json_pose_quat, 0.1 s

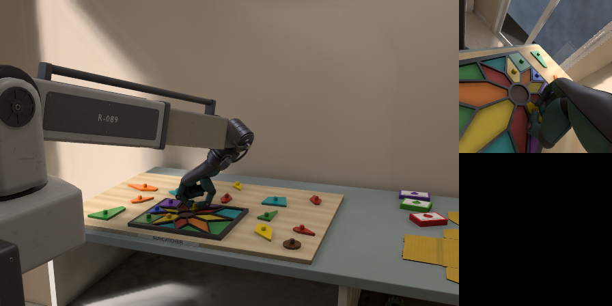R 654 45 19, 0 0 -100, -36 93 0, 0, tips 18 36 103, 19 58 103, 7 33 76, -8 29 69, -17 31 61. Base. Camera -396 -684 489, 83 49 -24, 51 -86 0
{"arm": {"position": [0.654, 0.045, 0.019], "rotation": [0.001, 0.185, -0.983, 0.001], "gripper": 0.000, "thumb": [0.018, 0.036, 0.103], "index": [0.019, 0.058, 0.103], "middle": [0.007, 0.033, 0.076], "ring": [-0.008, 0.029, 0.069], "little": [-0.017, 0.031, 0.061]}, "base": [0.000, 0.000, 0.000]}

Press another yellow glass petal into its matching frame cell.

{"arm": {"position": [0.653, 0.044, 0.008], "rotation": [0.001, 0.184, -0.983, 0.002], "thumb": [0.019, 0.037, 0.103], "index": [0.020, 0.055, 0.102], "middle": [0.007, 0.033, 0.075], "ring": [-0.008, 0.029, 0.067], "little": [-0.016, 0.031, 0.062]}}
